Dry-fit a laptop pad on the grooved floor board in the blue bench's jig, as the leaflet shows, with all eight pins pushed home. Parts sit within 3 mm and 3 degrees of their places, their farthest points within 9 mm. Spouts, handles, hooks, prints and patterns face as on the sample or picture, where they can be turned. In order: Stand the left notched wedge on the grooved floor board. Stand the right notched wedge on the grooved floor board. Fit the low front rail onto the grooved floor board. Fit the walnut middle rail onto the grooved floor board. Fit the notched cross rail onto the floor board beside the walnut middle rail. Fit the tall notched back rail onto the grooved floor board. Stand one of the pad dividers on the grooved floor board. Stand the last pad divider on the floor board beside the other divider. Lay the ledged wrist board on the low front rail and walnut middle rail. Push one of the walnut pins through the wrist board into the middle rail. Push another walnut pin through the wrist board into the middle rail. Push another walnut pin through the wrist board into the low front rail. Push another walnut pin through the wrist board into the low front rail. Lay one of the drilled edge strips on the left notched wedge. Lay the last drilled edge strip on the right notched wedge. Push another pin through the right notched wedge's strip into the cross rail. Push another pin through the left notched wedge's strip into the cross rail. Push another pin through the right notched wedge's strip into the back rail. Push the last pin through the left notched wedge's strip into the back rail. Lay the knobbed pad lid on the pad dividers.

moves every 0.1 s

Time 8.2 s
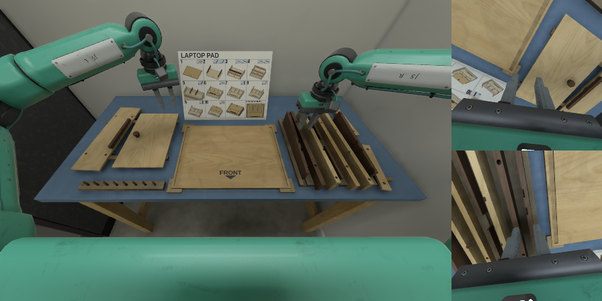C552 R570602355500600498400500500023e635529293 L444587367500600500406500467029e370547311 E500552

R496524506 L448508503500492500500
R499515501 L448508503500492500500
R500507499500500500500 L447509503500492501500
L447509503500492501500
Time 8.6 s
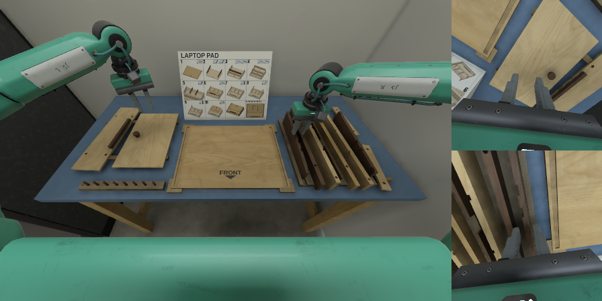C552 R568612358501600499400501500023e634532296 L419592370500600500411500455029e358550300 E500552

L448509503500492500500
L448509504500491500500e484504479
R501499499 L448509504500491500500e487502482
L449511503500492500500
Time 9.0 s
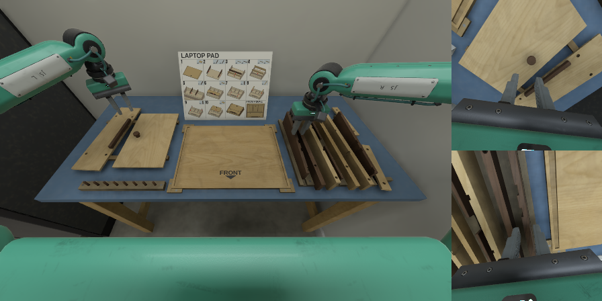C552 R569612358501600499400501500023e634532296 L396596372501600500417500444029e351552291 E500552

L452518503500493501500
L457526503501493501500
L470533502501495500500
L482536500500497500500
